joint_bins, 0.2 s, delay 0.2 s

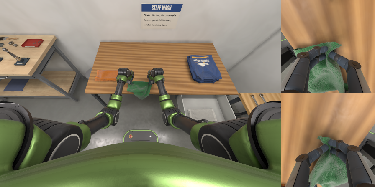R joints -10 18 80 11 -60 162, 634 -102 859, -1 0 -100, -90 -43 1, 0, tips 0 -7 142, 12 9 145, -12 9 145. L joints -10 18 79 12 -59 162, 638 100 857, 0 0 -100, 90 -44 0, 1, tips 0 8 142, 12 -8 145, -12 -11 145. Torso joints 678. Base. Head 0 63. Camera 98 0 1663, 45 0 -89, 0 -100 0

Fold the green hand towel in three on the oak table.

128 131 122 128 131 128 0 128 128 128 128 128 128 128 128 128 128 131 121 128 131 127 0 128 128 128 128 128 128 128 128 128 128 128 128 128 128 128
